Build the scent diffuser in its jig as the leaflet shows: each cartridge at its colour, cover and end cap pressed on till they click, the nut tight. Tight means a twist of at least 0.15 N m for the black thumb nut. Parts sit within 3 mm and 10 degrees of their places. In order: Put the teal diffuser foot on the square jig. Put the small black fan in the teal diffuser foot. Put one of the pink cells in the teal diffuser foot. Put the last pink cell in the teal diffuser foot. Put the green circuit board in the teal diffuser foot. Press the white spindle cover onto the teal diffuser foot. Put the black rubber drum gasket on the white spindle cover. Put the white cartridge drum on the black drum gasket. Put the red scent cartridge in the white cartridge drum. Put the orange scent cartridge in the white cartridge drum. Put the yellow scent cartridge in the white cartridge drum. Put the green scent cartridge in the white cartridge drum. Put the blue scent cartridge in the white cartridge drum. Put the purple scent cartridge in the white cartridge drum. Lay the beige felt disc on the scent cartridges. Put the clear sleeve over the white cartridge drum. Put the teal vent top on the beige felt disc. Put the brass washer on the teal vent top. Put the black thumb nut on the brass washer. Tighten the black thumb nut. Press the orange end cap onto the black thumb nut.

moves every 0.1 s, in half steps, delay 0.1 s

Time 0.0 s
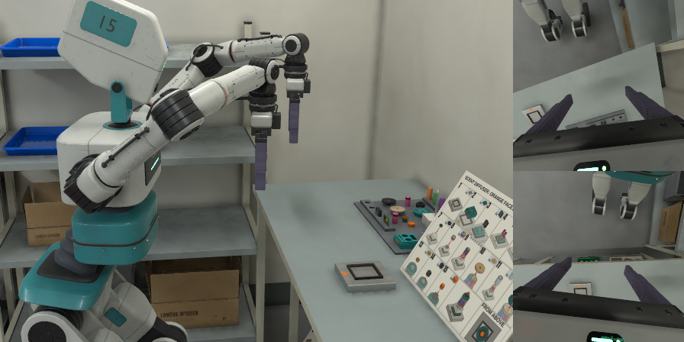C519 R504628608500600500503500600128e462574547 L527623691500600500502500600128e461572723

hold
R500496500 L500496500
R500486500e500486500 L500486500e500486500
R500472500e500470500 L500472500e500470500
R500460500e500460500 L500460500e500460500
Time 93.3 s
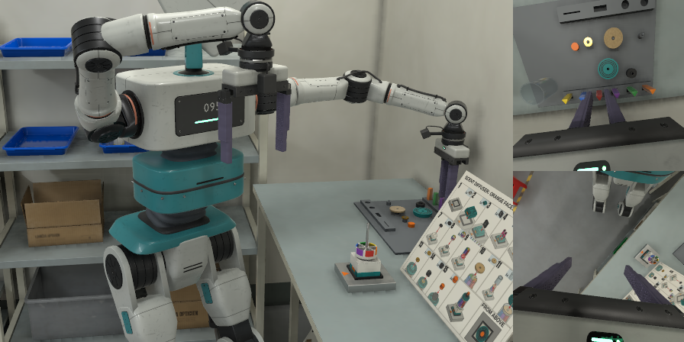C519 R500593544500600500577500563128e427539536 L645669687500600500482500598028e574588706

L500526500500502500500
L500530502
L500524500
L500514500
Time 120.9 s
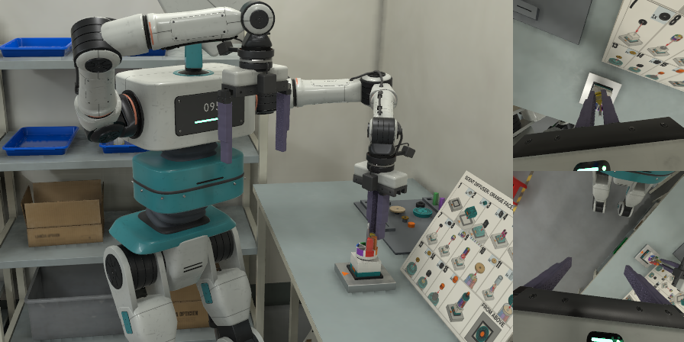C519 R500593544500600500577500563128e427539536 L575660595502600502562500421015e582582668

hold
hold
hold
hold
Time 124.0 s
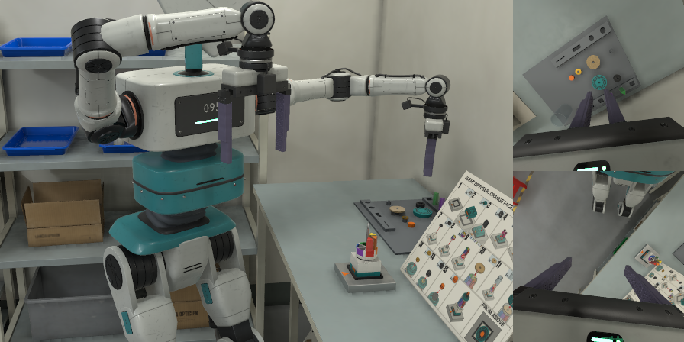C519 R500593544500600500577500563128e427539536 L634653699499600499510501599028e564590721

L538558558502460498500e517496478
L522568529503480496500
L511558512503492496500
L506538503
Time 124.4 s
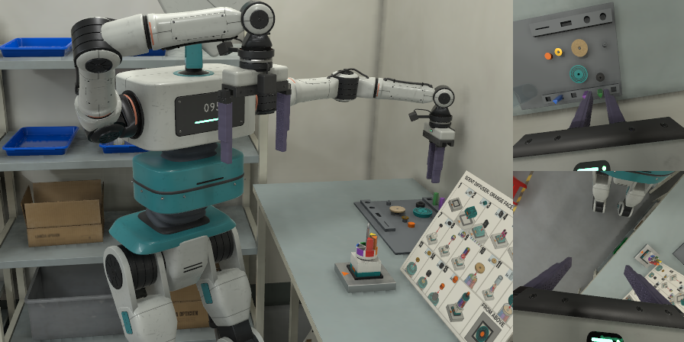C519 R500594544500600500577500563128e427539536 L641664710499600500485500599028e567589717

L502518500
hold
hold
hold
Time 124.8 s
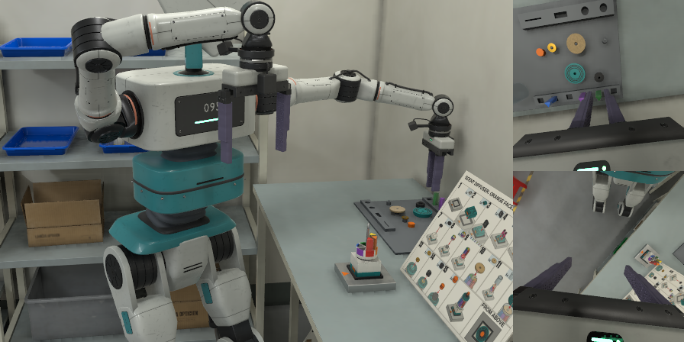C519 R500593544500600500577500563128e427539536 L641669711500600500484500599028e567589716

hold
L500512498
L500526498498500500500
L502530500
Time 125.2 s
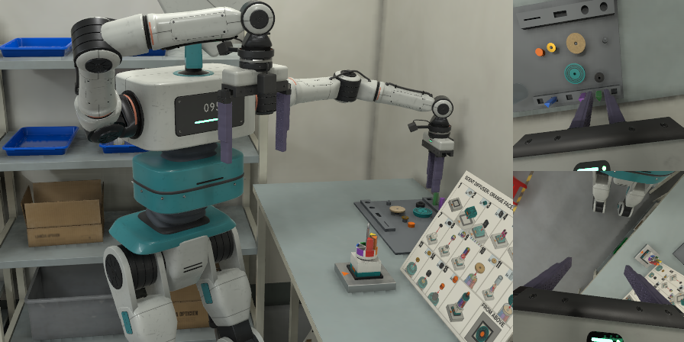C519 R500593544500600500577500563128e427539536 L641671710500600500484500599028e567589716

L502524500
L500514500
hold
hold
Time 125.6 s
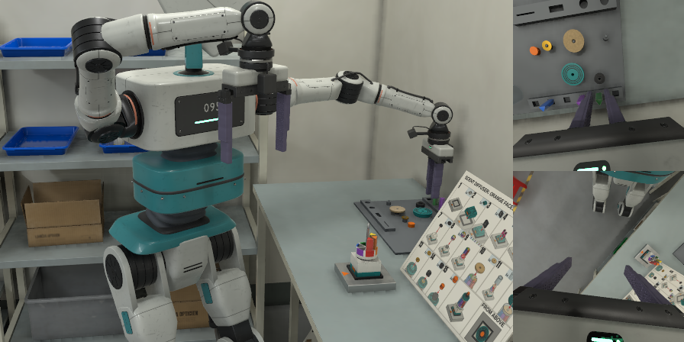C519 R500593544500600500577500563128e427539536 L641675710500600500484500599028e568590715

L500500500500500500479
hold
hold
hold
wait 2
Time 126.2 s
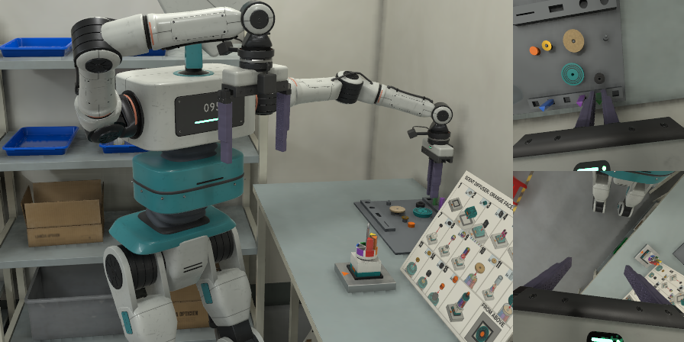C519 R500593544500600500577500563128e427539536 L641675710500600500484500599015e568590715

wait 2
L500482500
L498460500
L498430500
L497404494500502502500
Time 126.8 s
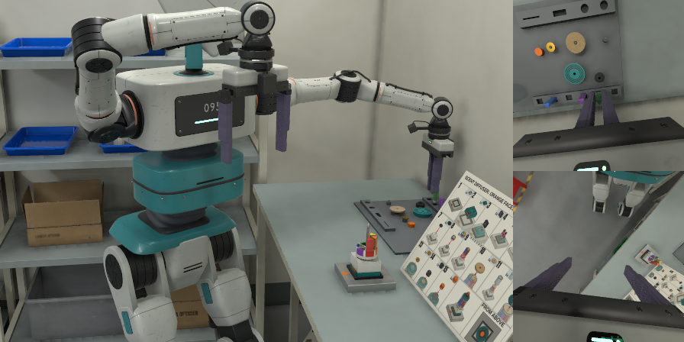C519 R500593544500600500577500563128e427539536 L641666710501600499484501599015e567589717

L485398476500510502500
L468408453502518502500
Re498500500 L449434428502530500500e483512522
L436458406500540502500
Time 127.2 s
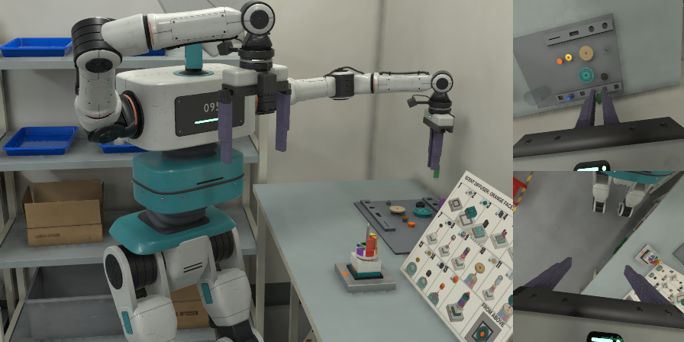C519 R500593544500600500577500563128e427539536 L635647700501600500498500600015e563590722

L430470395500542502500
L426476393499544504500
L426476393499544504500
L428476391497544504500
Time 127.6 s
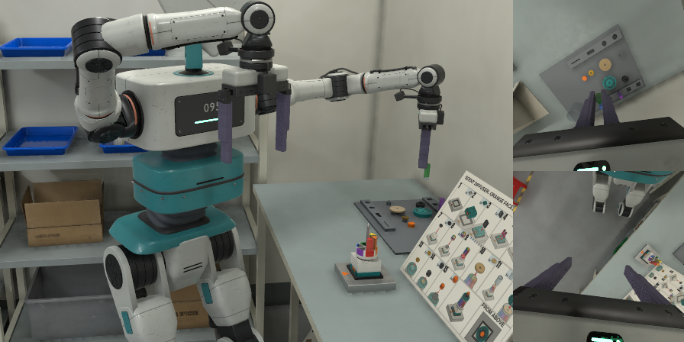C519 R500593544500600500577500563128e427539536 L622641680501600501526499597015e562591723

L426478391498544502500
L426476393500544502500
L426476393499544504500
L426476391499544504500
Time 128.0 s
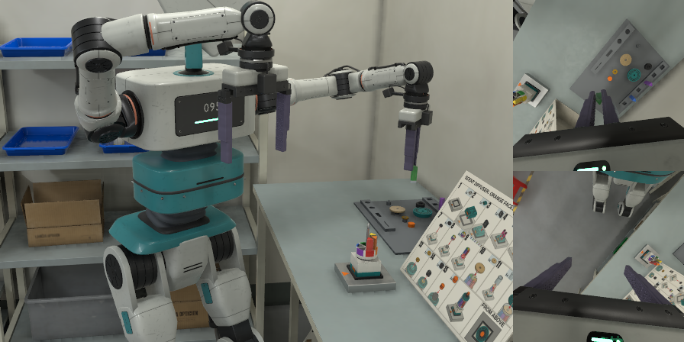C519 R500593544500600500577500563128e427539536 L605635654501600501559499581015e567587716

L426476393500544502500
L428476393500544502500e533464436
L428476393498544502500e532460426
L428474393498544502500e530462417
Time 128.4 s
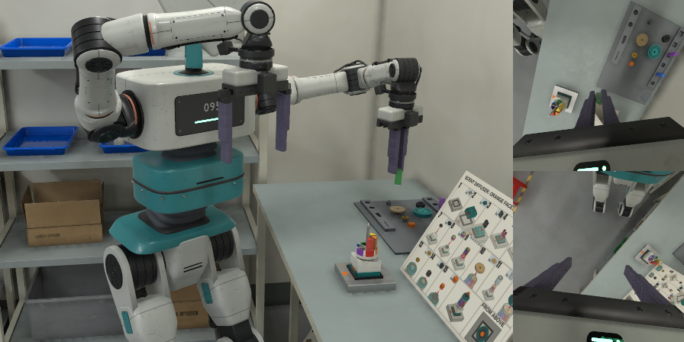C519 R500593544500600500577500563128e427539536 L589629630501600501582499557015e575580702

L428478395500544502500e524460410
L430478395500542502500
L433488402498540502500
L441504413498536502500
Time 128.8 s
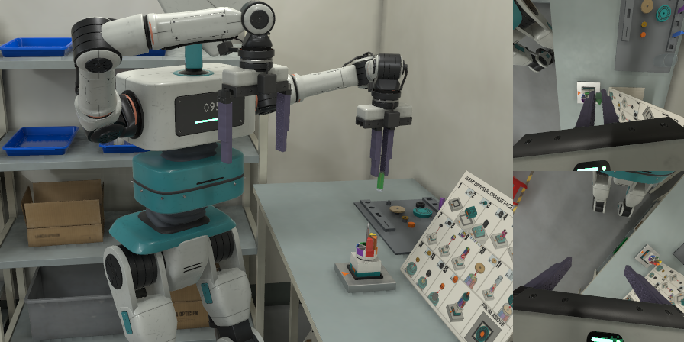C519 R500593544500600500577500563128e427539536 L574625607500600501596500527015e580572680

L460532440498524502500
L478558467498514500500
L492556487
L498538498e502510502
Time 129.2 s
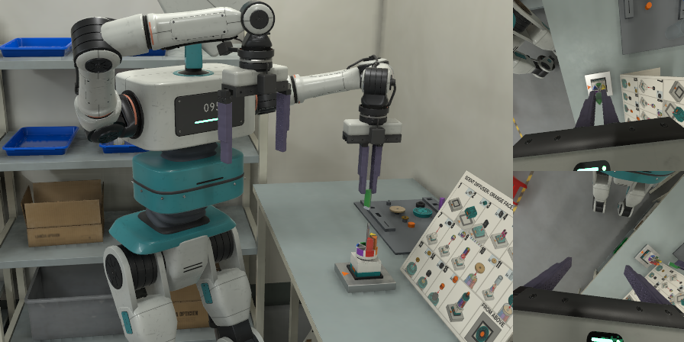C519 R500593544500600500577500563128e427539536 L568634598500600501599500514015e581573672

L500518500e500500502
hold
hold
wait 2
L500514500
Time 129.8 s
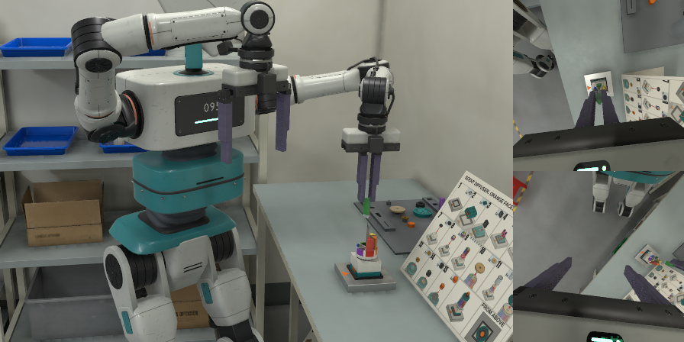C519 R500593544500600500577500563128e427539536 L568637598500600500599500514015e581574672

L502530500
L500546502502500500500
L500556500
L500560500
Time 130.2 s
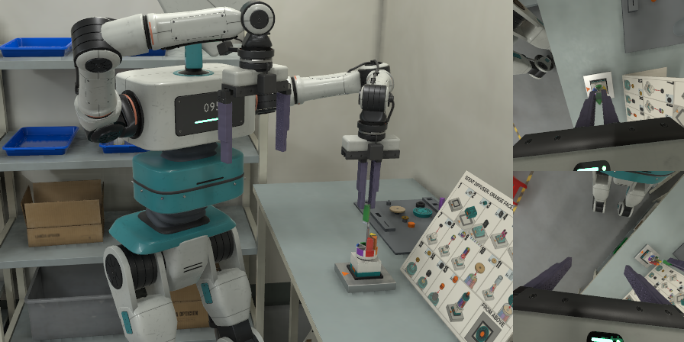C519 R500593544500600500577500563128e427539536 L568645598500600501599500515015e582578671

L500556500
L500544500
L500534500
L500528500e500504498
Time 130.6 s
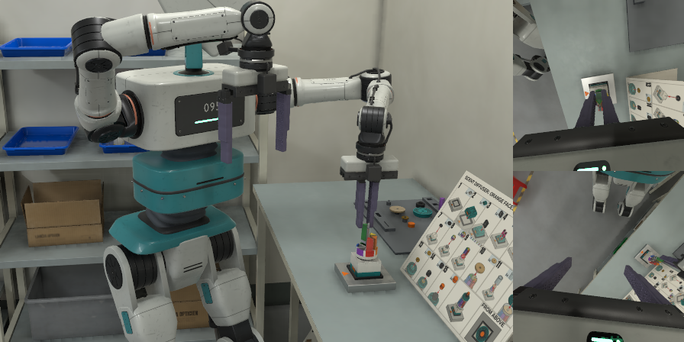C519 R500593544500600500577500563128e427539536 L568656598500600501599500514015e582582671

L500524500
L500512500
hold
hold
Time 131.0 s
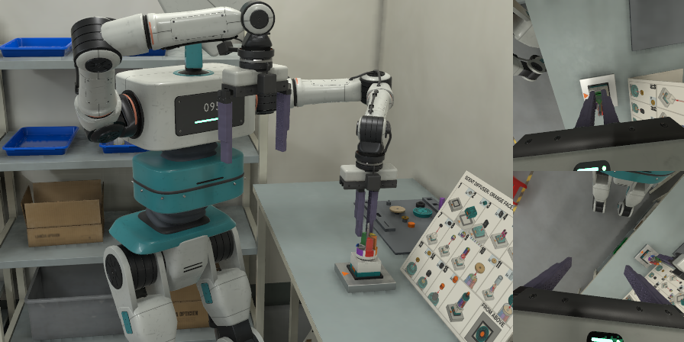C519 R500593544500600500577500563128e427539536 L568660598500600501599500514015e582582671

L500500500500500500510
L500500500500500500506
hold
hold
hold
